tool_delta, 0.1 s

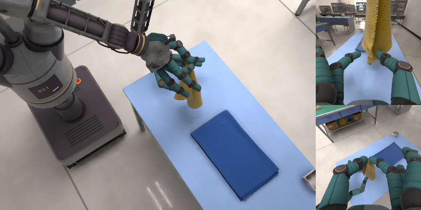R 80 1148 653, 79 62 1, 1 0 -100, 1, tips 0 -17 232, 37 128 230, 0 13 234, -37 128 230. L 57 1452 709, 67 18 -72, -73 0 -68, 54, tips 0 43 232, 37 -161 210, 0 -40 235, -37 -164 206. Camera 2396, -4 93 37, 100 5 0

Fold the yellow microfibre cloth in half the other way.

R500500500500500500499t500504499i500500500m500493497r500500500 L500500500500500500501t500500500i500496496m500500500r500500500
